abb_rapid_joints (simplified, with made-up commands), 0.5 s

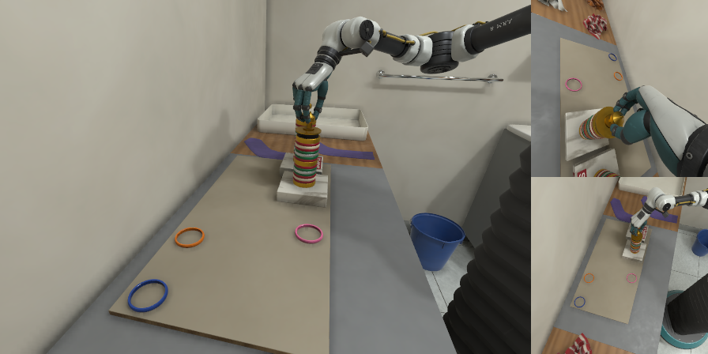R joints 6 67 104 78 -66 -15, 450 -450 254, -1 0 -100, 89 45 -1, 22, tips 15 30 124, 24 67 125, 6 67 125, -10 40 63, -21 39 57. Torso joints 447. Base. Camera 733 240 438, -20 -87 -45, -98 21 2
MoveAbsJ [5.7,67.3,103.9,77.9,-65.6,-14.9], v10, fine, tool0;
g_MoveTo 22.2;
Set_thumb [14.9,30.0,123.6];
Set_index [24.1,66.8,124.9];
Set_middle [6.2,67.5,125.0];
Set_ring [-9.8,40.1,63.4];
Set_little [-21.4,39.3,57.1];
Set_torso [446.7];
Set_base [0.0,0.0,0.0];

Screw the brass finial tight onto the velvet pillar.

MoveAbsJ [4.4,53.4,115.0,33.4,-80.2,39.6], v400, fine, tool0;
g_MoveTo 7.7;
Set_thumb [16.4,41.9,120.5];
Set_index [22.7,61.2,123.4];
Set_middle [6.3,58.2,122.0];
Set_ring [-9.7,40.1,58.8];
Set_little [-20.6,40.3,54.0];
Set_base [0.0,-0.1,0.0];
